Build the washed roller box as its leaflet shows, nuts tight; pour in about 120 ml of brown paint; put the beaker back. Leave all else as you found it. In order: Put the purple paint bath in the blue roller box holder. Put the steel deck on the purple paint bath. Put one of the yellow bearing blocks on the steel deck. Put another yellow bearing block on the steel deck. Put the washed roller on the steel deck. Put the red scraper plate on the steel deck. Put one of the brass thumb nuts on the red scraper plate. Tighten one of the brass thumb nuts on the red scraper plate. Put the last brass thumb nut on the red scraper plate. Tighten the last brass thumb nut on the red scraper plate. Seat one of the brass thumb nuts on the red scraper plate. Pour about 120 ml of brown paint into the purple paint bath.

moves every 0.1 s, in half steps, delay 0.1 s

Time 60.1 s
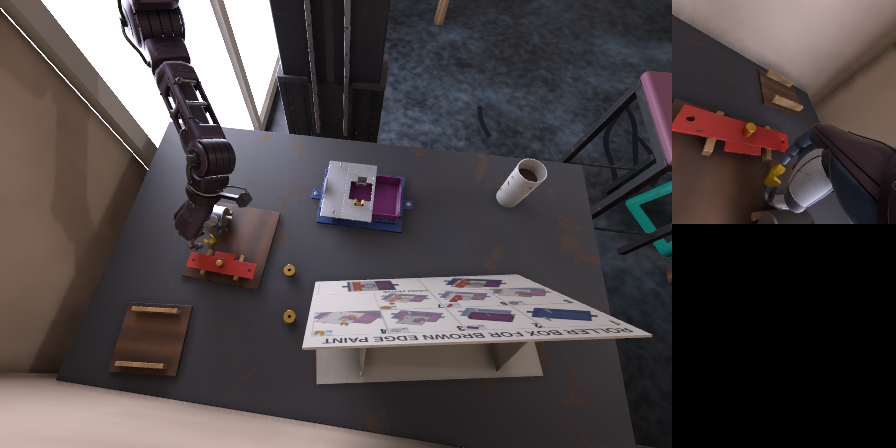C565 R431664319500600500431500427019t512517605i512562605m505536562r492534556l482533550e421595394

Rt500512500i501488500
hold
Rt501508500i501492500
Rt501507498i501492498m500500499r500500499
Rt502515494i503484494m500500498r500500498l501500498
Rt502522491i504478490m500500497r500500497
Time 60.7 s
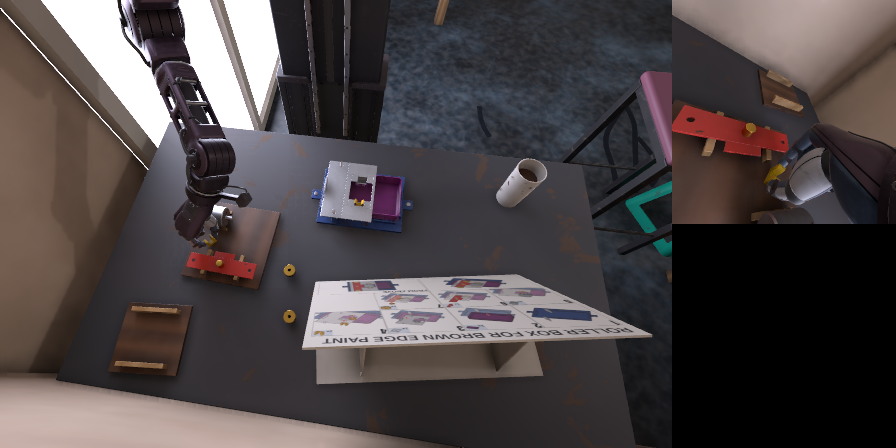C565 R431664319500600500431500427007t513525605i513553606m505536562r492534555l482533550e421595394

R503494500m500500497
R503482500t502523491i503478491m500500497r500500498l500500498
R502468499i504479491m500500497r500500498
R500456500r500500498l500500498
R500454500t505522492m500500497r500500498l501501498
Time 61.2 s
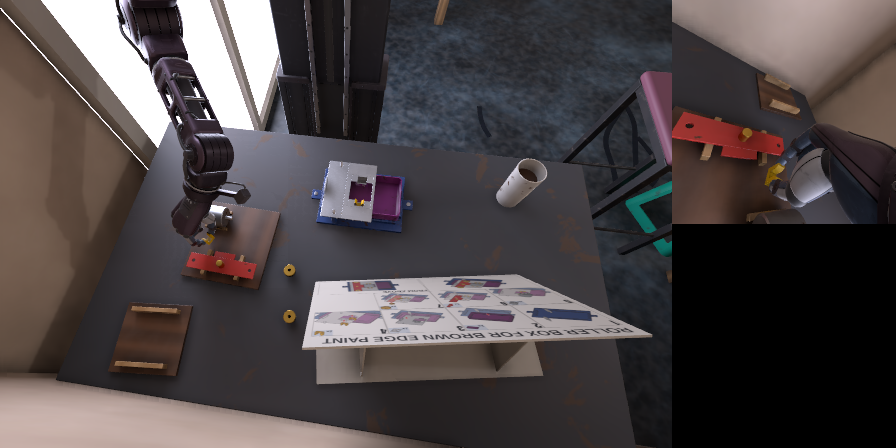C565 R431660319500600500431499427006t510526604i514553605m505536557r492533552l482533546e420595395

R503460500
R502474499m500500498r500500498l500501498e486492498
R502488499
Rm500501498r500501498
hold
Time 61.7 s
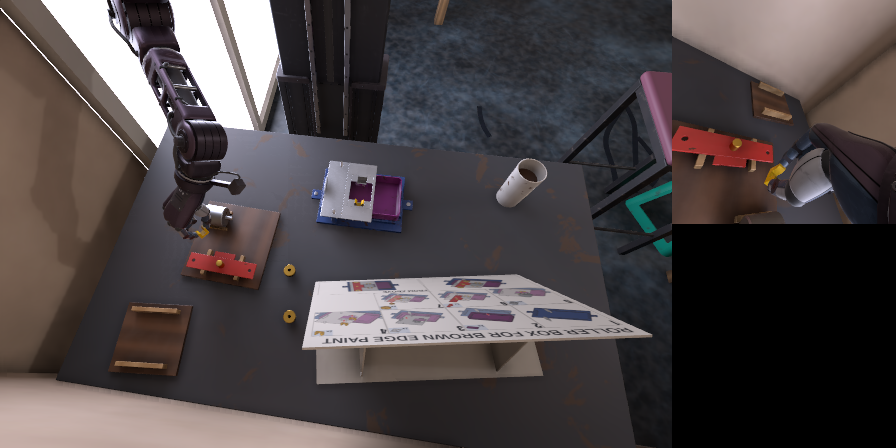C565 R431653319500600500431500427006t512526604i513552605m506536554r492533549l482534544e417593396

hold
R514488504500492500500
R525476508500484500500
R538464516500472500500r500501499l500501499
R546458519500466500500
R553460521502462499500
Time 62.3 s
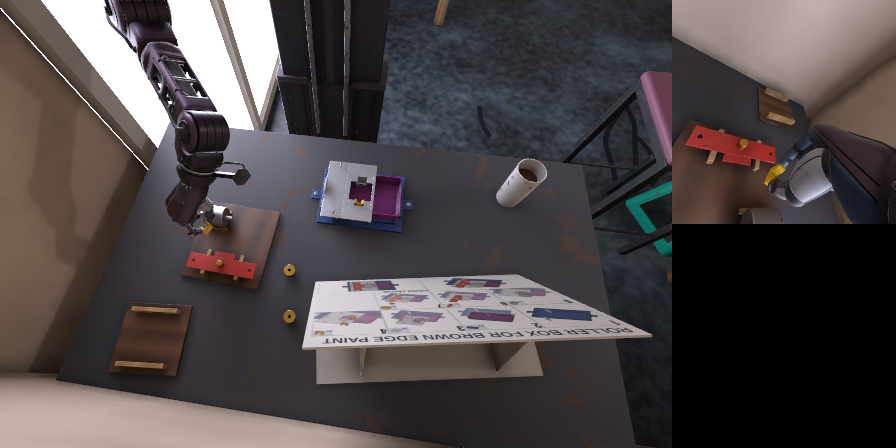C565 R435649321499600500439500421006t513526604i513552605m506537553r492534548l482535543e415592397

R553466521502460499500
R555474520502460499500
R553478521500460500500
R554484523500460500500
R556488522500460500500
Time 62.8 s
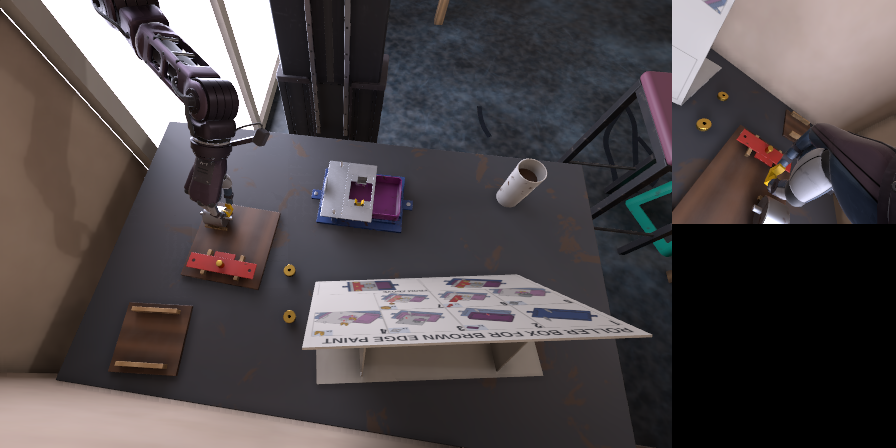C565 R448641326500600500468500405006t513526604i513552605m506537553r492535547l482535543e410589399

R555494520502460499500e485492491
R555496520502460499500e486494488
R553498521502462499500e490496488
R555500520502462499500
R555500520502460499500
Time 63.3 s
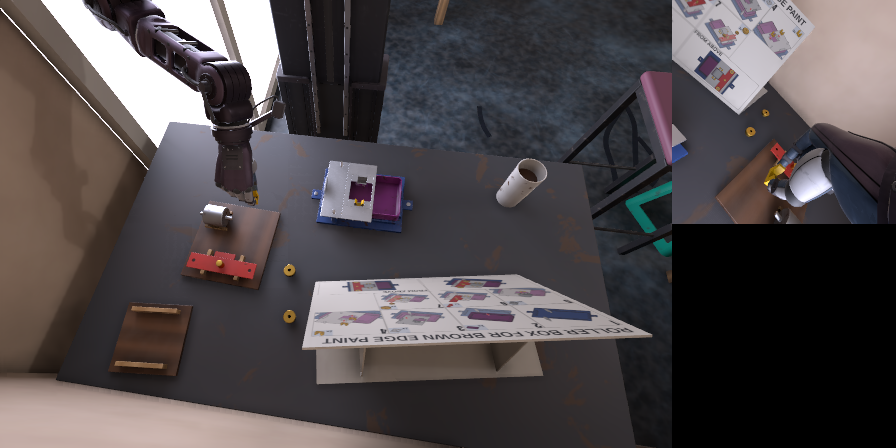C565 R459639331500600501499501400006t513526604i513552605m506537553r492535547l482535543e408588398

R556500522502460499500
R554500523500460500500
R553500521500460500500
R555500520500460500500
R556500522502460499500
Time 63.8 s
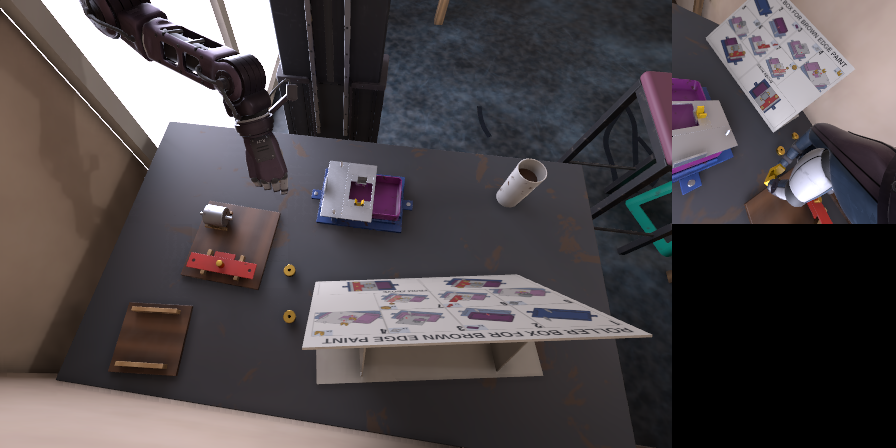C565 R474639338499600501535501407006t513526604i513552605m506537553r492535547l482535543e408588394

R556500522502460499500
R555500520502460499500
R555500520502460499500
R553500521502460499500
R554502523500460500500
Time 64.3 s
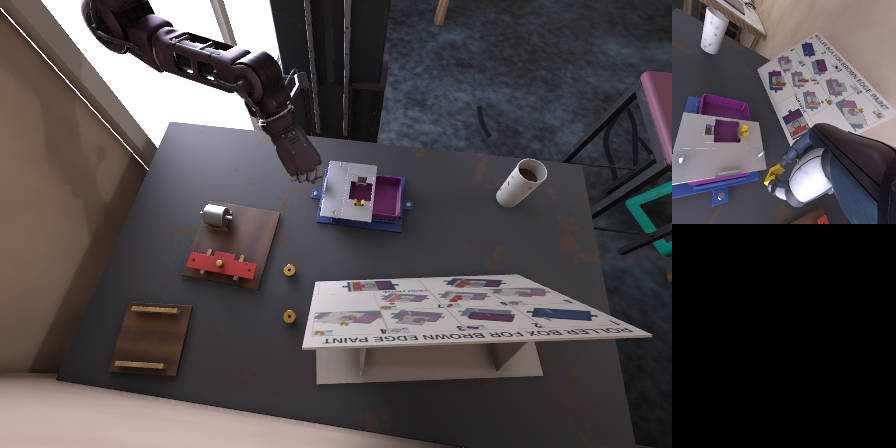C565 R487639343499600501565502424006t513526604i513552605m506537553r492535547l482535543e411591387

R556506522500460500500
R556510522501460502500
R556516522503460500500e525510452
R553524521503462500500e528508452
R552532520502462499500
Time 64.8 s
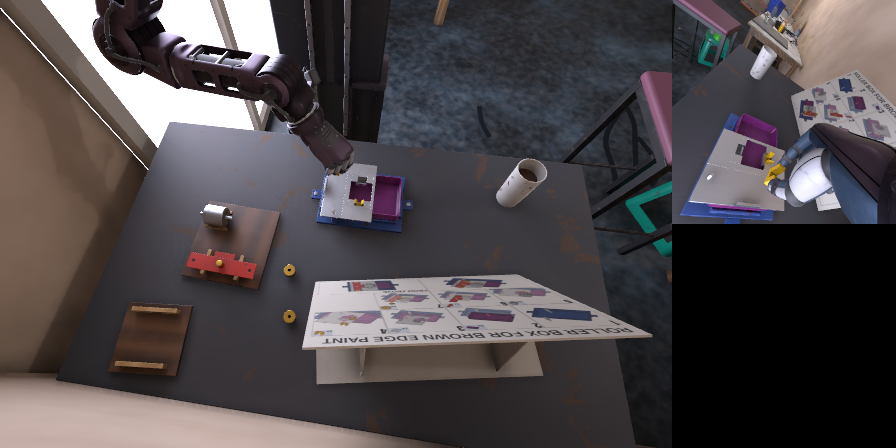C565 R500641349498600501587502450006t513526604i513552605m506537553r492535547l482535543e417593378

R552540520500464500500
R548544518500466500500
R537540514500474500500
R526530510502482499500
R516520507502488499500
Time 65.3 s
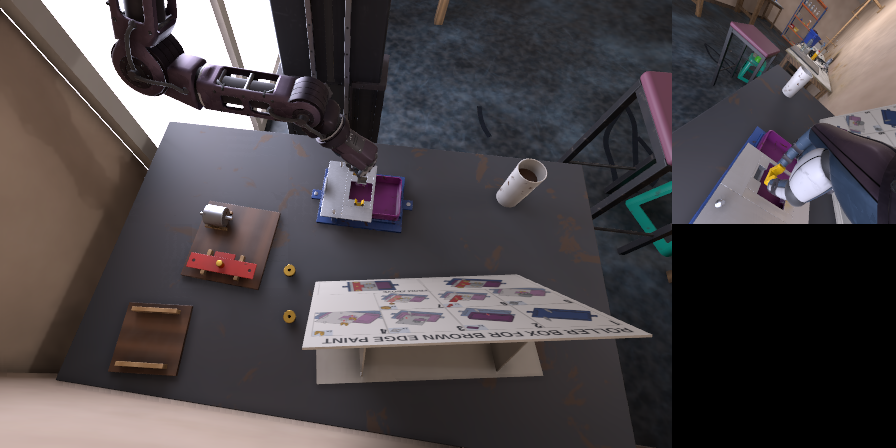C565 R511651353497600501597503477006t513526604i513552605m506537553r492535547l482535543e425596369

R511514504
R507506502500496500500
hold
hold
R500504500500502500500
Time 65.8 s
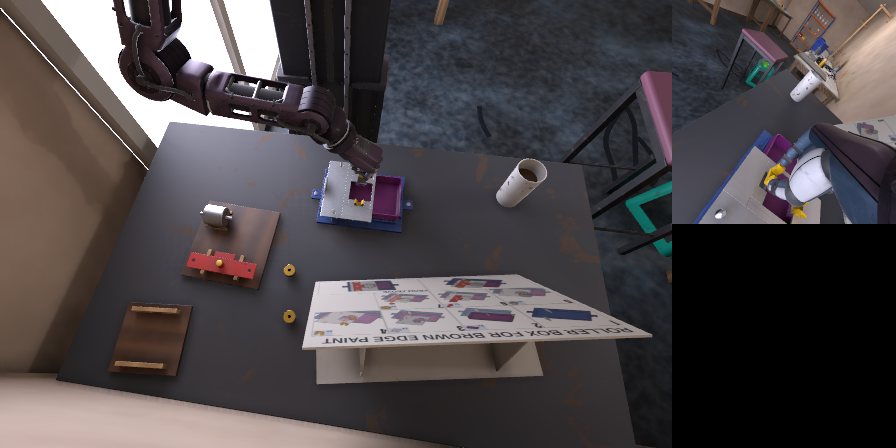C565 R514654354498600501599502484006t513526604i513552605m506537553r492535547l482535543e428596367

R499508498499502498500
R499512498
R502514499
R503516500
R503518500
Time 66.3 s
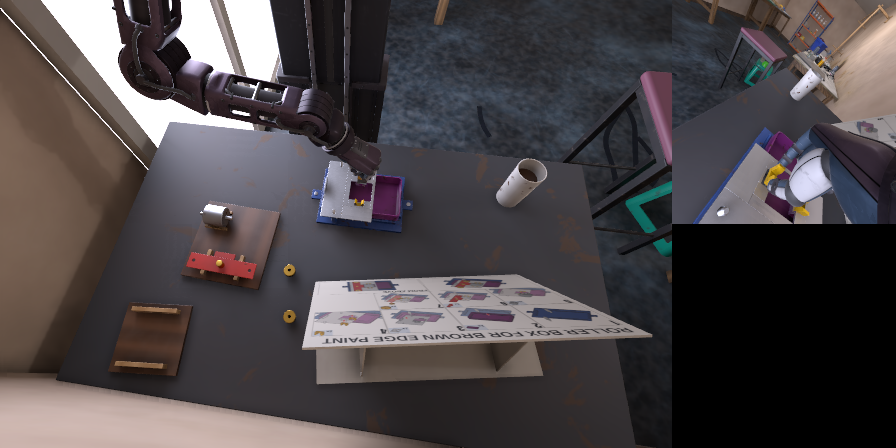C565 R513656354499600500598501483006t513526604i513552605m506537553r492535547l482535543e428596367

R503516500
R502514499
hold
hold
hold
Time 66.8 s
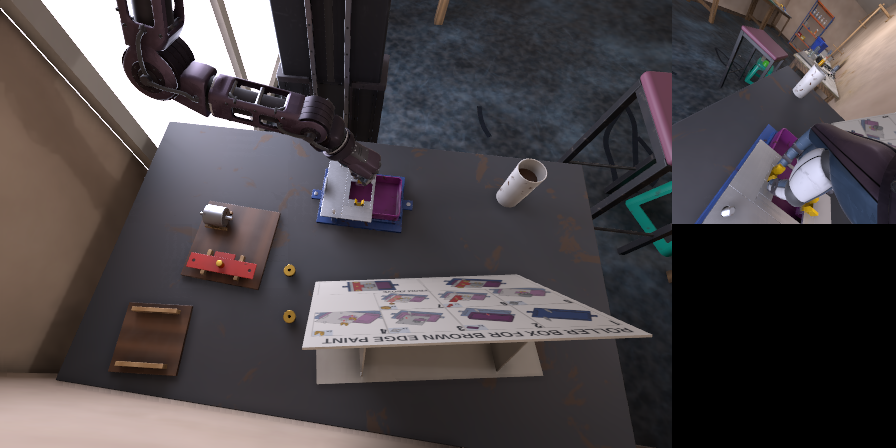C565 R514659354499600500598501483006t513526604i513552605m506537553r492535547l482535543e429596368

Rt502512497i502489497
Rt500499500i500499500
Rt500498500i500502500
R501502502t500496500i500504500
Rt500493500i500508500m500500502r500500501l500499501
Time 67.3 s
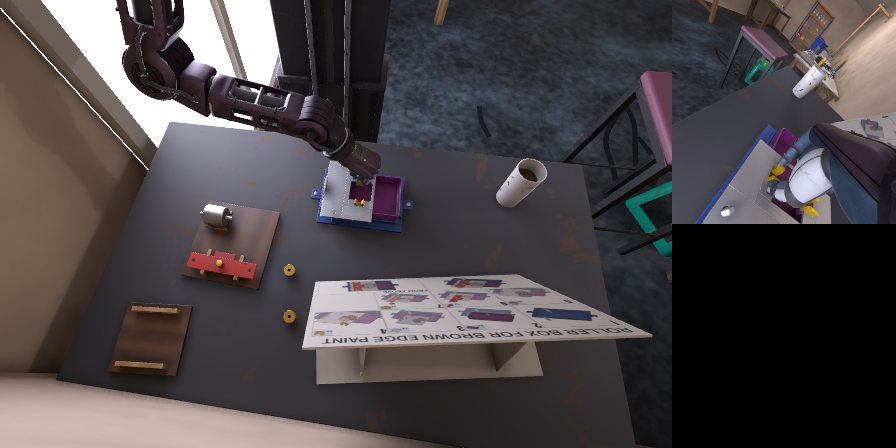C565 R514659354499600500598501483010t513523605i513554606m506537553r492535547l482535543e429596368

Ri499508500m500500505l501497503
Rt500496500i499508500r500499505l500499503
Rt500499500i499506500m500500505r500499504l500499503
Rm500500504l500501503
Rt500501500m500499504r500500502l500499504
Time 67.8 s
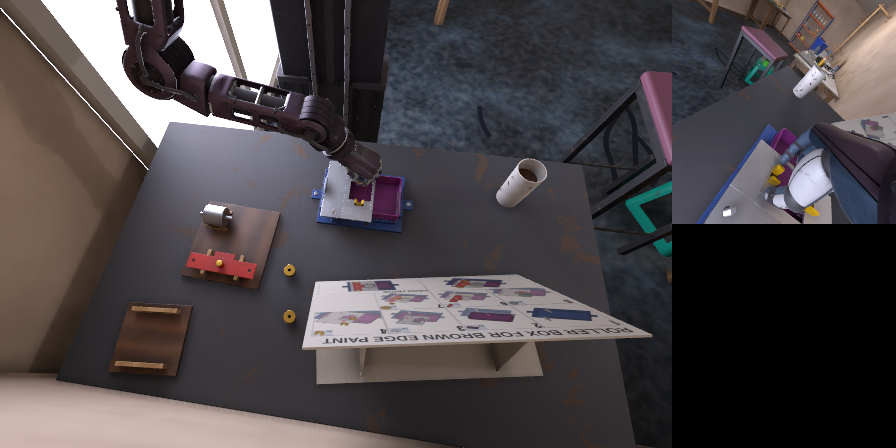C565 R514659354499600500598501483020t513517605i513562605m506537559r492534552l482533546e428597368

hold
Rr500500502
Ri500502500
R503498497i500501500r500500502
R503484497
R502464499500502500500t500505499i500496500
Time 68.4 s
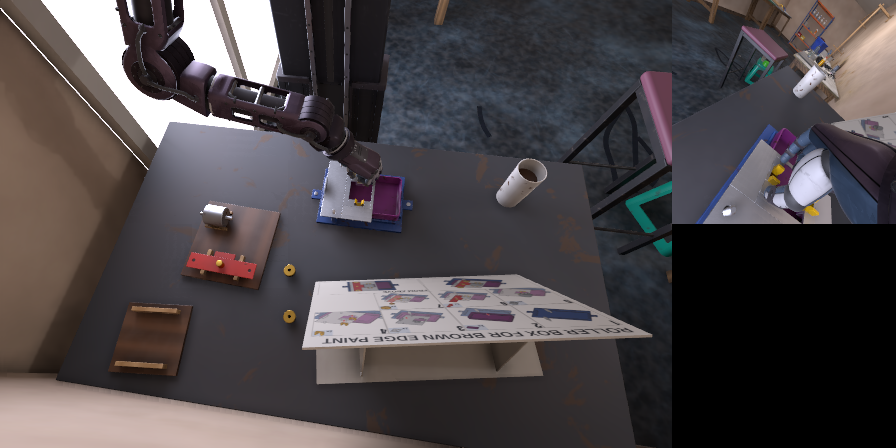C565 R514659354499600500598501483019t513518605i512563605m506536562r492534555l482533550e428596368

R495444504502506499500t501510498i501490499m500500498r500500499l501501499
R489432509504514499500r500500498l501501498
R483436514506526498500t500501500i500498500l501500499
R475446517507534499500t499487501i499511501m500500501r499500500l500500501
R471458518509538498500t499480501i499517501m500500502r500500502
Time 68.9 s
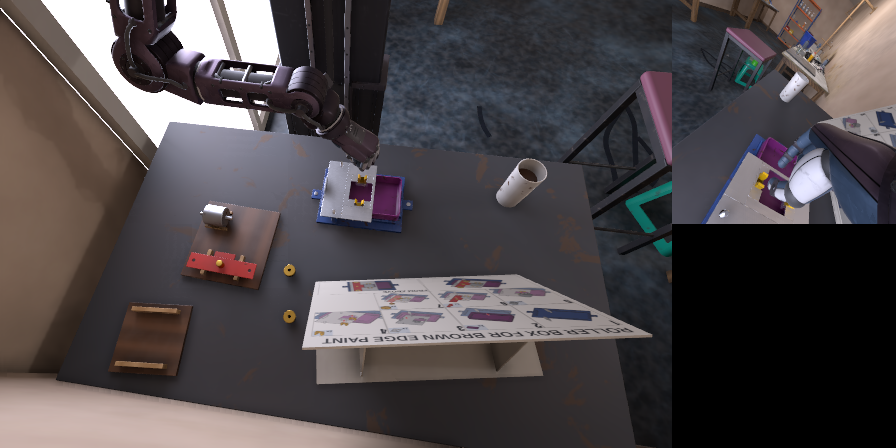C565 R511645356500600503596501471008t513525603i513556605m506536560r492534553l483533548e424596371

R470464517509540495500t500482500i500515500r500500502
R470472517508540494500t500490500
R468476518508540494500
R470480517507540497500
R468484515507540497500e480486558
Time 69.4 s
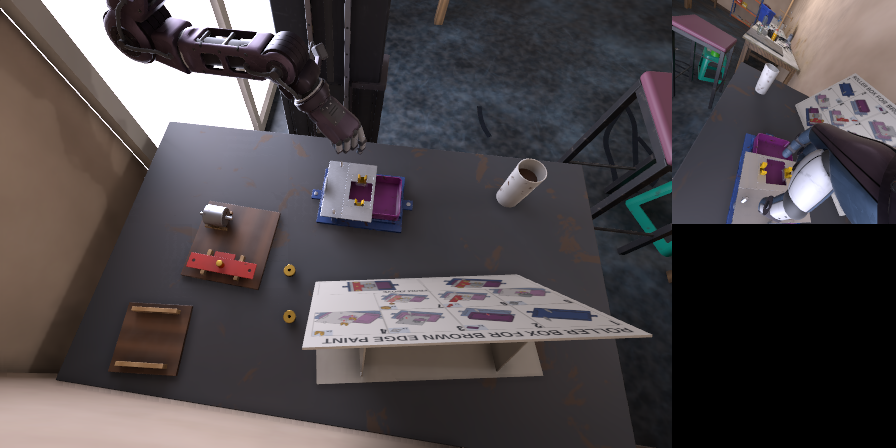C565 R504637360506599509582500443036t513506604i513573605m506536562r492534555l482533550e417594387

R469488512508540494500
R469492512507540492500
R468496511507540492500
R468500511505540493500
R468500511505540493500
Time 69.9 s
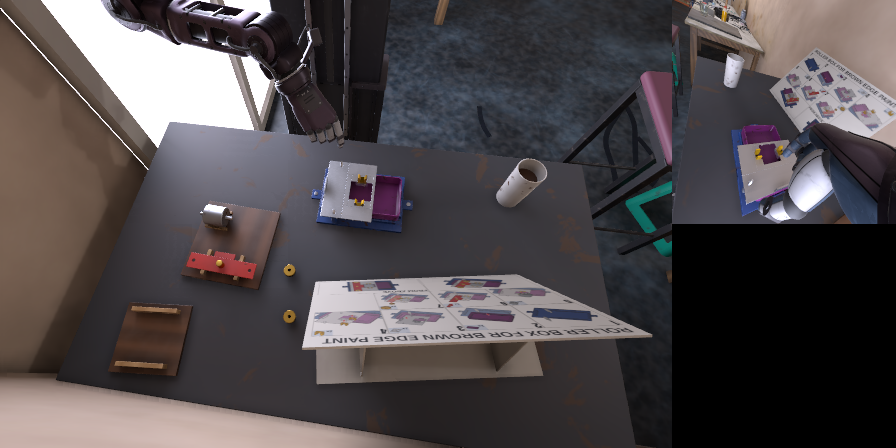C565 R495634364517598512555501417036t513506604i513573605m506536562r492534555l482533550e412590402

R468500511504540492500
R468500511504540492500
R468502508504540492500
R467502506502542490500
R467502504501540492500e499468550
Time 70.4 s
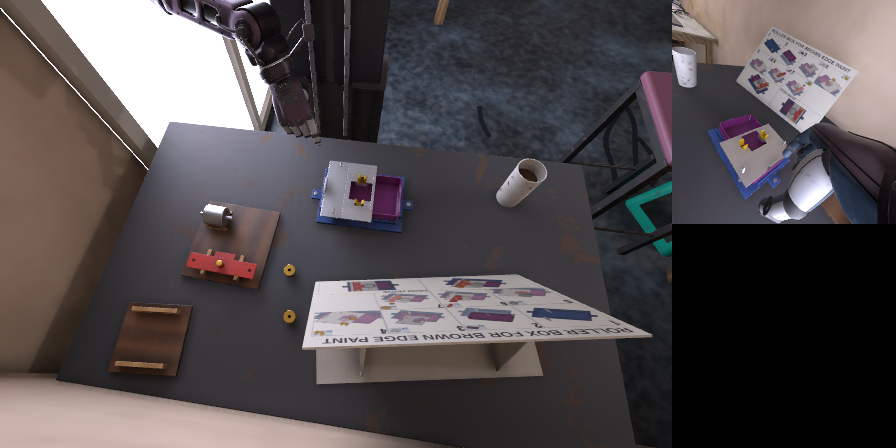C565 R487634367528596508524501403036t513506604i513573605m506536562r492534555l482533550e410583417

R467502504501540492500e502470547
R467502501501540492500e505472545
R466502499500542490500e512474547
R466500496498542491500e515474544
R467500494497540493500
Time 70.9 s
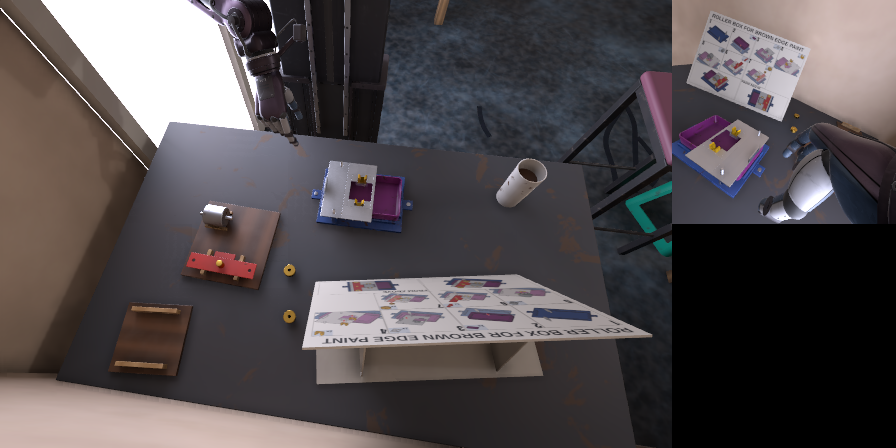C565 R478634367537593497489501401036t513506604i513573605m506536562r492534555l482533550e411575428

R465500492497540493500
R467502491498540491500
R466502489497540493500
R466502486495542491500
R465500485494542492500
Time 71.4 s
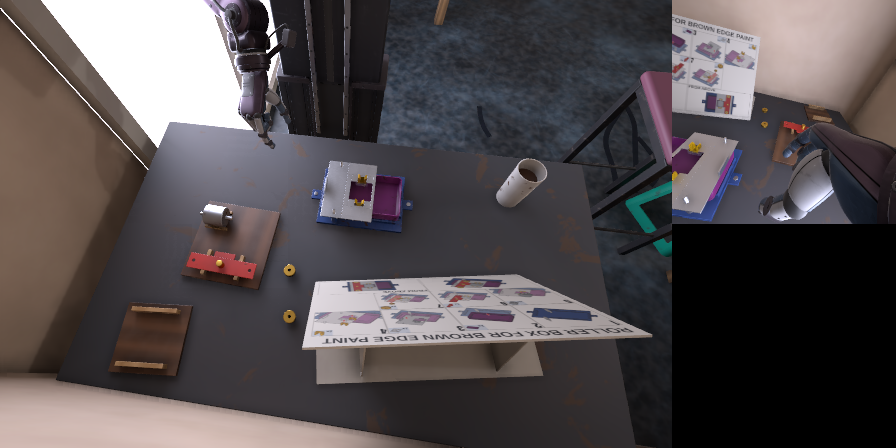C565 R469634365540590481457501410036t513506604i513573605m506536562r492534555l482533550e417570438

R466500484494540492500e534496524
R467502481495540494500
R466502476495540494500
R466500476492540493500
R466500476491542495500
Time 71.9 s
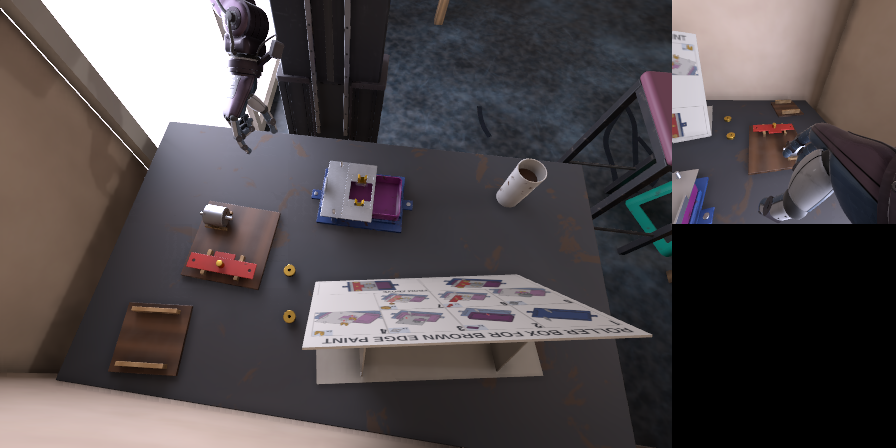C565 R460634360537586463429501430036t513506604i513573605m506536562r492534555l482533550e426570443

R467504478492542496500e547512508
R467506475492542496500
R465508472492540496500
R466512471492540496500
R466516471490540498500e549530484
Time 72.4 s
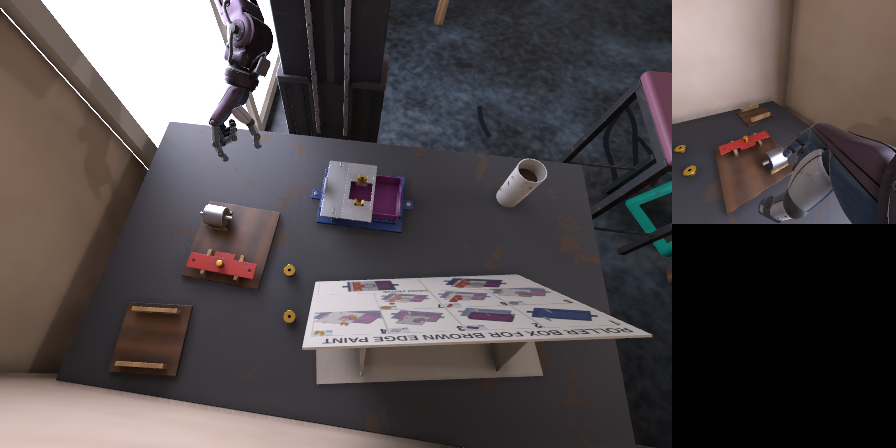C565 R451636354524581446409500459036t513506604i513573605m506536562r492534555l482533550e438573445

R468520469492540499500e531536472
R467524468490540500500e520540464
R467528465490540500500e511544456
R467534465492540499500e503546446
R467542462492540499500e502548439
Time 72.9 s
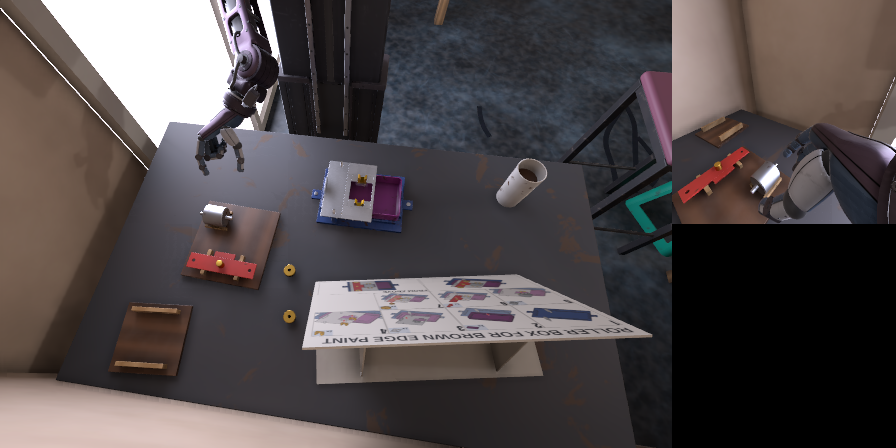C565 R442641346505575434400499492036t513506604i513573605m506536562r492534555l482533550e445582437

R469546461492538499500e517546438
R474542464493532501500
R482532474496524501500
R490518485
R498508494500504500500
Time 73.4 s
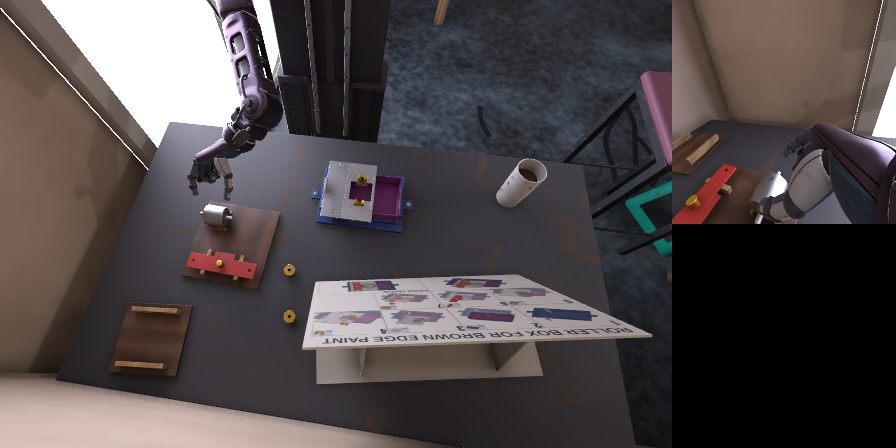C565 R435650339488571431402500517036t513506604i513573605m506536562r492534555l482533550e449592424

hold
hold
R502498499500500500500
R501504492
R499512480
R496522473
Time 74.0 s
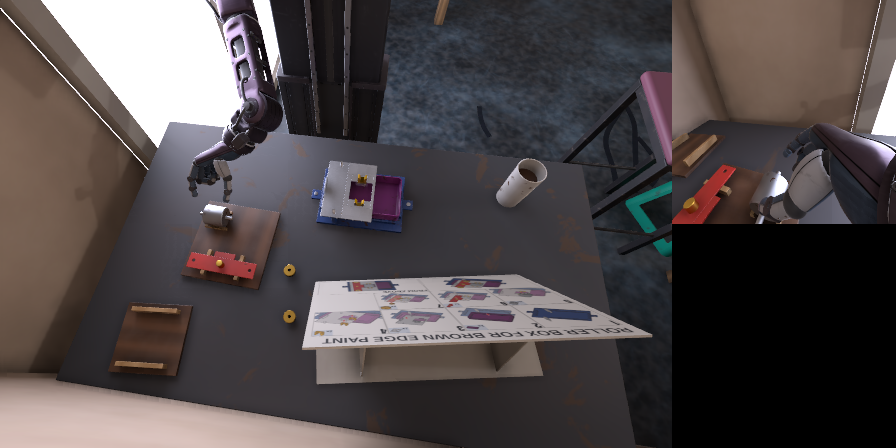C565 R434651338487571431402500519036t513506604i513573605m506536562r492534555l482533550e450593423

R497530474
R498534481
R501532492
R502524499
hold
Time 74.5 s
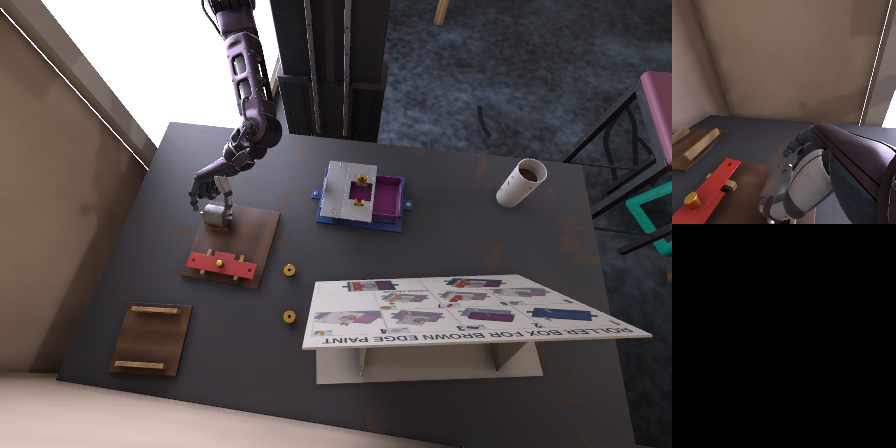C565 R433658333486571431402500519036t513506604i513573605m506536562r492534555l482533550e450596416

hold
hold
Rt500513500i500487500
hold
Rt500504500i500494500
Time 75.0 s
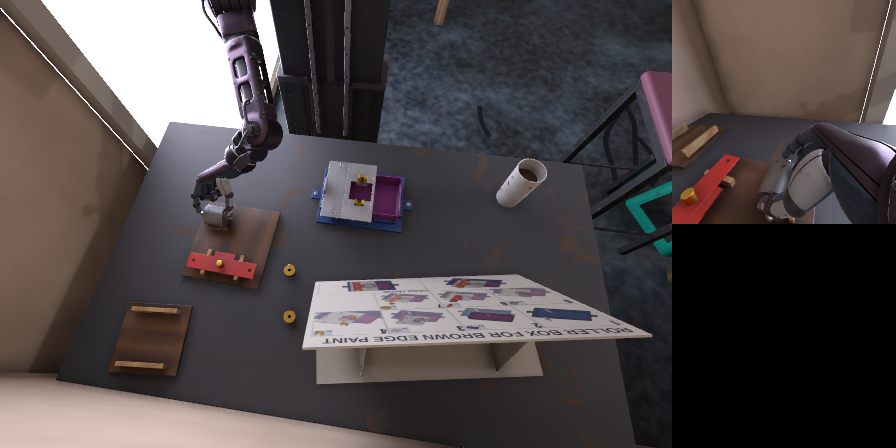C565 R433660333487571431402500519028t513511605i513567605m506536562r492534555l482533550e450596416

Rt501512498i501490498r500500499
Rt502529492i503473492m500500498r500500497l500500498
Rt505544482i506459482m500500497
R502494499t505543481i506460481
R502482499t505545479i507457479m500500497r500500498l501500498
R502466499i507456478m500500497r500500498
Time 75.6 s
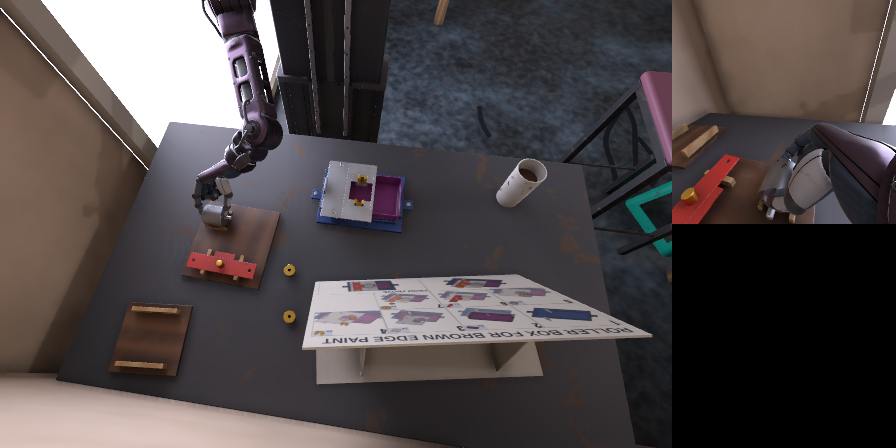C565 R433659333487571431402500519023t512515604i513565605m506536559r492534553l482533548e450596416

R502454499t506543480r500500498l501500498
R502452499t507541481m500500497r500500498l500500498e492492519
R502458499t506539482i506455480r500500498
R502474499t506537484i506457482m500500498r500500498l500500498
R502488499t505535486i505459484m500501498
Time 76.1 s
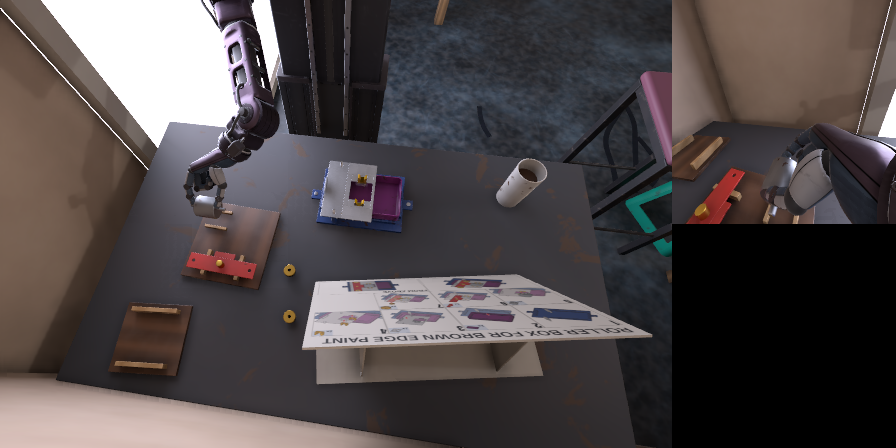C565 R433649333487571431402500519022t512517604i513567605m506536555r492534549l482533545e449595420

R503496497t505534487i505460485r499501498l500501499
Rt505533487i505462486l500501499
Rt505533488m500501499
R503496500t505532488i505463487r500501499l500501499
R511486501500494500500t504532489i505464488
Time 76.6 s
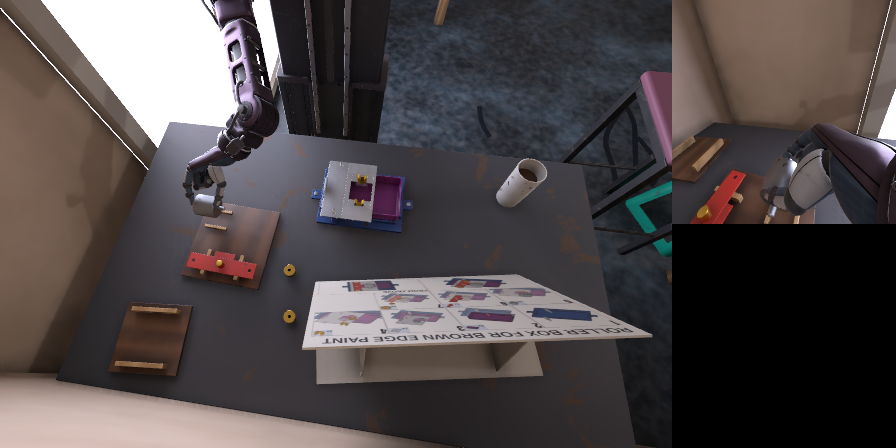C565 R433648333487571431402500519023t512517604i511566605m506538553r491535547l482534543e449594420

R524474504500486500500t504531489i506466489r500501500
R542458507500476500500t503530490i504467489r500501500
R554450510500468500500t504531490
R563450511500462500500t504533489i506465488
R567460510500460500500t505536486i503462485e467476529
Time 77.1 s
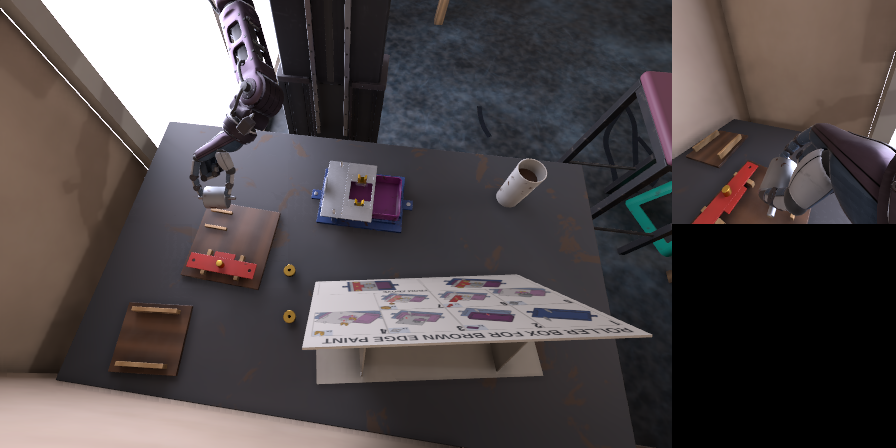C565 R442640335499571430400500502024t512515604i516565605m506538553r492536547l482535543e448591426

R567472510499458498500t507540483i503459482
R567482510499458498500i505461483
R569490509499458498500t506538485i506462485
R569496509500460500500t505537486i506464486
R569498509500458500500t504536487i505464487
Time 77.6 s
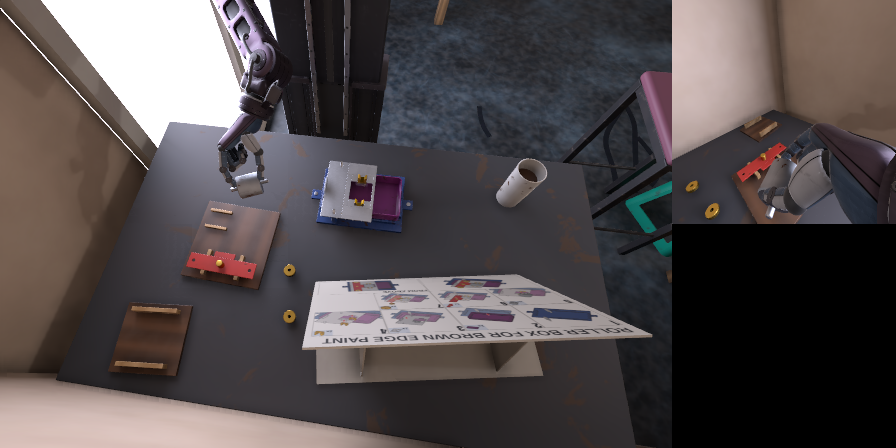C565 R459635338524571433406501467024t513515604i512565605m506538553r492536547l482535543e441586431

R569500509500458500500t503535487i505465487e469498494
R569500509502458499500i505466488e468502489
R569500509502460499500t504534488e473504486
R567498507502460499500t505535487i504464486
R567498507500458500500
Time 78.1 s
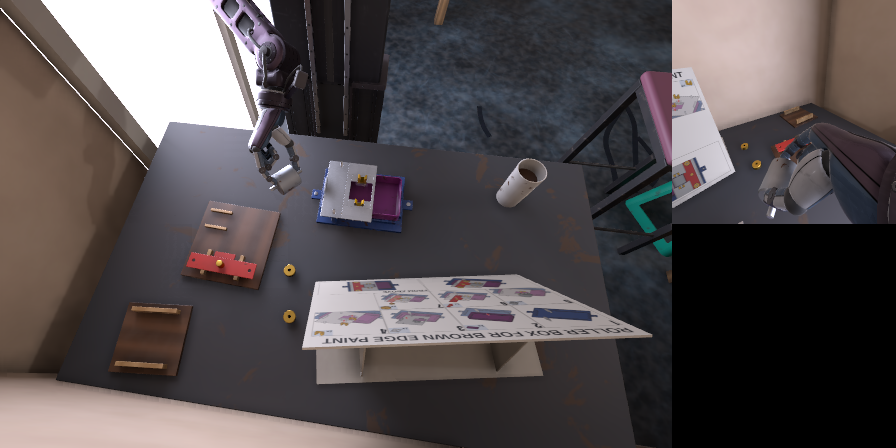C565 R476635341545571446422501437024t512515604i514565605m506538553r492536547l482535543e434586430

R569500509502458499500
R569500509502458499500i505466487
R567504507502460499500t503534488i505466488
R569508506500460500500e483520457
R569520506500460500500
